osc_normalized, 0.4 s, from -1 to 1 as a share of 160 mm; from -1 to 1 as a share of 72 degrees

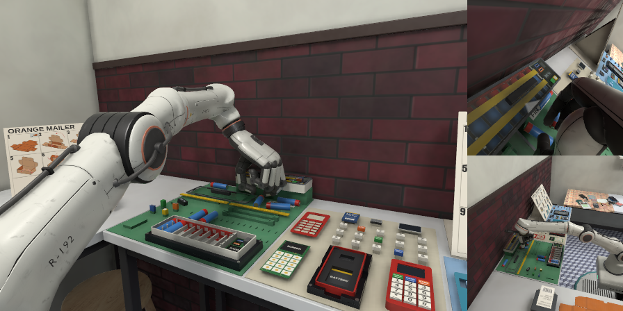R 804 99 27, -2 10 -99, 23 -97 -10, 6, tips 24 47 155, 25 87 157, 9 62 105, -14 57 93, -30 55 84. Base. Camera 97 -271 309, 83 53 -20, 53 -85 -3

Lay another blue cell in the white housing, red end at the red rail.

[-0.002, 0.005, -0.088, 0.003, 0.007, 0.005, 0.91, 0.000, 0.000, 0.000, 0.000, 0.000, 0.000, 0.000, 0.000, 0.000, 0.000, 0.000, 0.000, 0.000, 0.000, 0.000, 0.000, 0.000, 0.000]
